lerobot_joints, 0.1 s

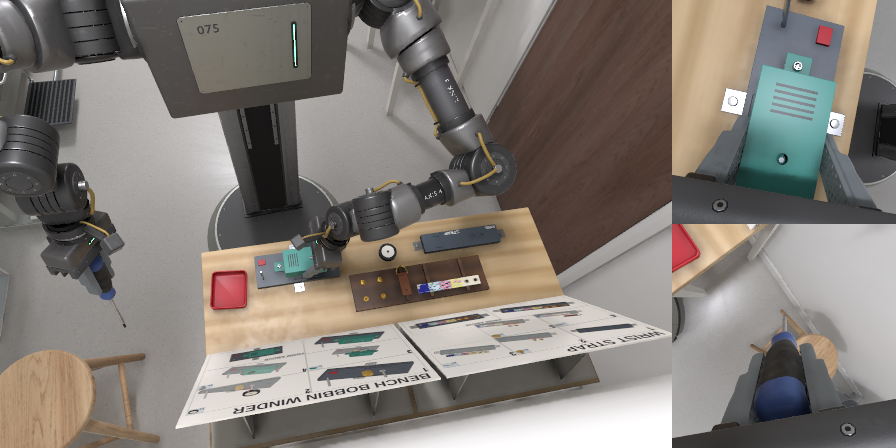R joints 129 45 -139 143 -61 -18 -66, 421 -338 242, 34 -7 -94, 84 -43 33, 29. L joints 59 26 -85 112 -65 -24 -110, 386 42 38, -2 -42 -91, -100 6 0, 58. Torso joints 771. Base. Camera 753 -26 1002, -41 15 -90, 24 97 5
{"right_j1.pos": 129.1, "right_j2.pos": 45.1, "right_j3.pos": -138.5, "right_j4.pos": 143.5, "right_j5.pos": -61.5, "right_j6.pos": -17.9, "right_j7.pos": -66.0, "right_grip.pos": 26, "left_j1.pos": 58.7, "left_j2.pos": 25.7, "left_j3.pos": -85.3, "left_j4.pos": 112.3, "left_j5.pos": -65.0, "left_j6.pos": -23.6, "left_j7.pos": -109.8, "left_grip.pos": 52, "t1.pos": 771.3, "forward.pos": 0.0, "left.pos": 0.0, "turn_left.pos": 0.0}

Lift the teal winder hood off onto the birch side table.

{"right_j1.pos": 129.1, "right_j2.pos": 45.1, "right_j3.pos": -138.5, "right_j4.pos": 143.6, "right_j5.pos": -61.5, "right_j6.pos": -18.0, "right_j7.pos": -65.9, "right_grip.pos": 1, "left_j1.pos": 60.3, "left_j2.pos": 25.7, "left_j3.pos": -84.8, "left_j4.pos": 114.2, "left_j5.pos": -66.7, "left_j6.pos": -22.7, "left_j7.pos": -107.0, "left_grip.pos": 43, "t1.pos": 771.4, "forward.pos": 0.0, "left.pos": 0.0, "turn_left.pos": 0.0}
